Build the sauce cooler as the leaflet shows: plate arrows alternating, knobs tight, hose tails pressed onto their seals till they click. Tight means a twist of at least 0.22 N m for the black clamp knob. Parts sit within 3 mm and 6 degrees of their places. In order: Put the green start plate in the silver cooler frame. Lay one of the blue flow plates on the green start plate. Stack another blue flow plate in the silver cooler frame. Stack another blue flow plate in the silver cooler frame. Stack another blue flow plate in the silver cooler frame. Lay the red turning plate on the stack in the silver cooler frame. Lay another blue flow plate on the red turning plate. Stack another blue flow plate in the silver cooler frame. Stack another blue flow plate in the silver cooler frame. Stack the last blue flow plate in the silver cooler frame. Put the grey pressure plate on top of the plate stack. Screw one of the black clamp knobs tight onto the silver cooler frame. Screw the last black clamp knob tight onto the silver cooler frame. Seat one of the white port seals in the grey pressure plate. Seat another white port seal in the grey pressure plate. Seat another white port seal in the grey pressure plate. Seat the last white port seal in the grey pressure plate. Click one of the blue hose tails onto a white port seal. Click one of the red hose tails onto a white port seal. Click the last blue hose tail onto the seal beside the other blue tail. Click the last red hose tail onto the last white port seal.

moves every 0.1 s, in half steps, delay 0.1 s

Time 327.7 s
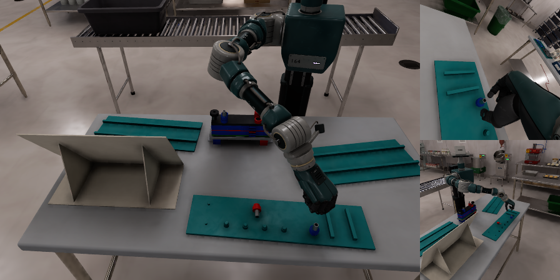C540 R565659364501600500562500421014t515526624i515568625m506544574r490540566l478540559e511595453

R506530487499506502500
R501516498
hold
hold
hold
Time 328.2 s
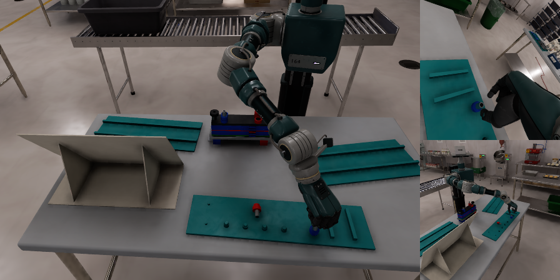C540 R566664359500600500556500417014t515526624i515568625m506544574r490540566l478540559e516598451

hold
R504514501
R504530501
R503538502
R503534502
R503526502
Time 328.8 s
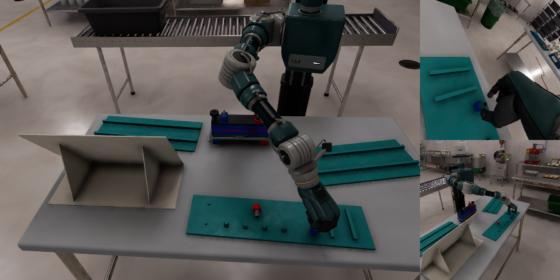C540 R566669359500600500556500417014t515526624i515568625m506544574r490540566l478540559e517601450

R503520502
hold
hold
hold
Rt500505500i500496500
hold
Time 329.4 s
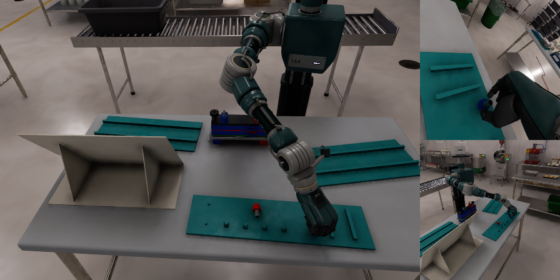C540 R566673359500600500556500417014t515526624i515568625m506544574r490540566l478540559e518604450

Rt500505500i500496500
Rt500504500i501496500
Rt500504500i501496500
Rt500504500i501496500
Rt500504500i500496500
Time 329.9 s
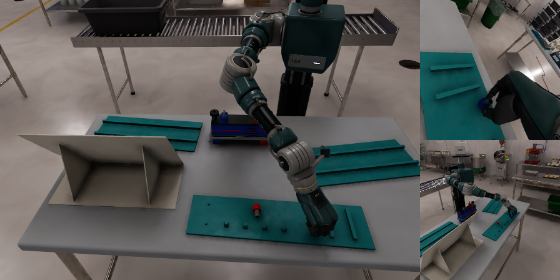C540 R566673359500600500556500417004t515533624i516562625m506544574r490540566l478540559e518604450

Rt500501500i499500500
Rt501515495i502486495m500500499r500500499l501500499
Rt503529487i505473487m500500497r500500497l500500498
Rt504534482i507467482l501500497
Rt504533483m500500497r500500497
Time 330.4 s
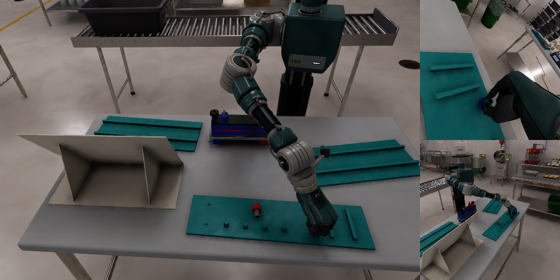C540 R566673359500600500556500417000t515537624i516560625m506544573r490540564l479540558e518604450

Rt504533483i507465481m500500497r500500497l501501498
Ri507464480m500500497l500500498
R502492504i507466481m500500497r500500497l500500498
R501476506t504531484i507467482m500500497l500500498
R494464518t503530485i506468483m500500497r500501497l500501498
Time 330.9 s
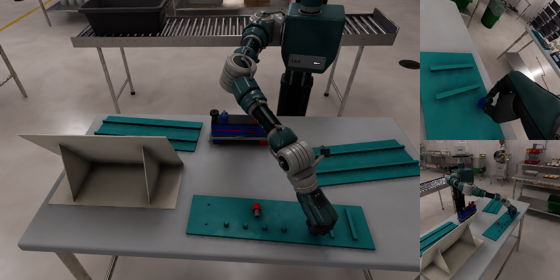C540 R566673359500600500556500417000t516538624i516560625m507544568r490540560l479540554e518603450

R481458541498498499500t503529486i506469484m500500497l500501498
R468460567500494500500t503528486m500500497l500501498e430450534
R456460585500492500500t503528487i506469485r500501499e416448549
R452462597500490500500m500501498l500501499e413452559
R451464601501490498500r499501499
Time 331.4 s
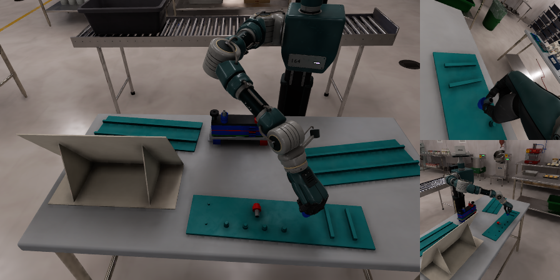C540 R560663371500600499559499419000t515538624i516560625m507544564r490541557l478541551e503592457

R451462601503492500500
R451462599503492500500t503526488i506470486r499501499
R451464599502490501500e430480582
R452464600502490501500i506471486e436482587
R451462601502490501500t502525489e440490593
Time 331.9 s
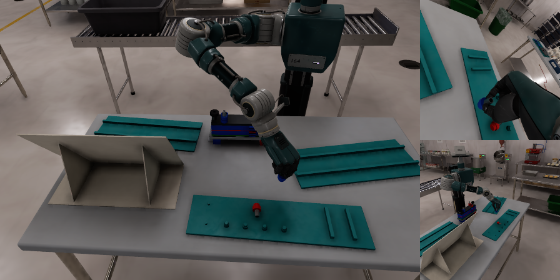C540 R546654396500600499565499424000t515538624i516560625m507545563r489543556l478542551e482584477

R451462601503490500500i505472487e445500596
R449462600503490500500t502524490e450502603
R451464599503490500500
R451464599502490501500
R452462600502490501500
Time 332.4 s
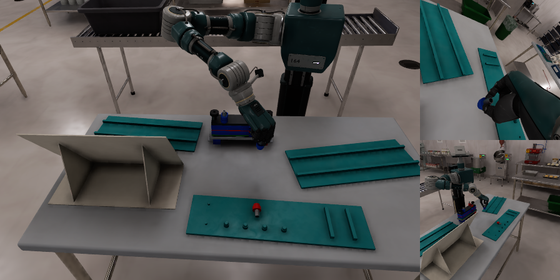C540 R533644422500600499571499430000t515537624i517560626m507545562r489543556l478542551e468582504

R449462600503492500500t503524490i504474488
R449462600503492500500
R449464600503490500500
R451468601503490500500
R451480599503490500500
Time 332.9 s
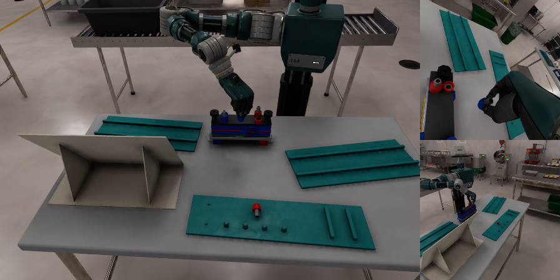C540 R520635447500600499576499435000t515537624i516560625m507545562r489543556l478542551e463590534

R452500597503490502500
R461524579503492502500
R477544548
R491550521503496500500
R499542507
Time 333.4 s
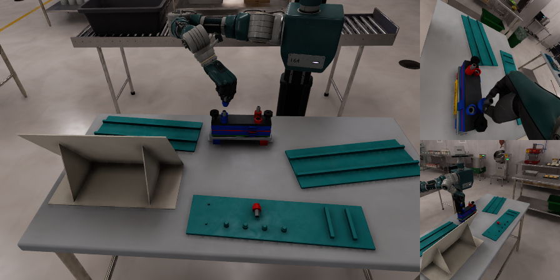C540 R509638468500600499580500441000t515537624i516560625m507545562r489543556l478542551e467602557

R502526501
hold
R502502501
hold
hold
R500506503494502495500e510520520
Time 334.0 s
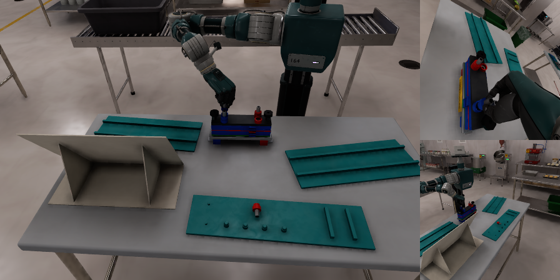C540 R508644469500600500581500442000t515537624i516560625m507545562r489543556l478542551e467603558

R498512503489502491500
R499508504491500493500
hold
R503500500498500499500
R503500500
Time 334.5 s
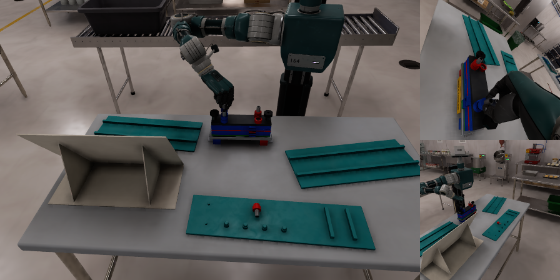C540 R508646469505600495581493441000t515537624i516560625m507545562r489543556l478542551e469606562

hold
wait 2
R503500502502500501500
R504502501
R504502501
R504506501
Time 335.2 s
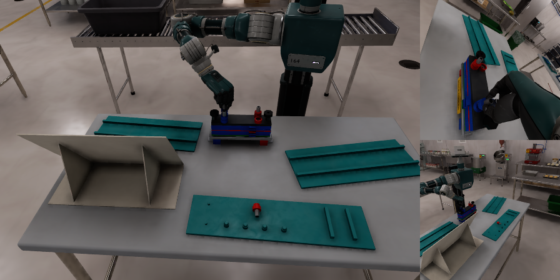C540 R508646469505600495581493441000t515537624i516560625m507545562r489543556l478542551e469606562

R503508502
R502506501
R502502501
hold
hold
